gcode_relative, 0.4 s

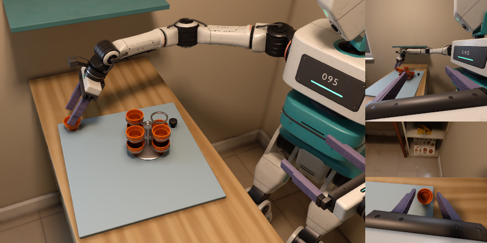R 640 -604 74, 47 -24 -85, -45 -89 0, 70. L 402 105 283, -25 -97 -7, -96 23 14, 128. Camera 1064 322 901, -54 -52 -66, -72 69 5

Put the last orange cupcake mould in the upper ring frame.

T1 G91 G1 X-0.6 Y1.6 Z-13.9
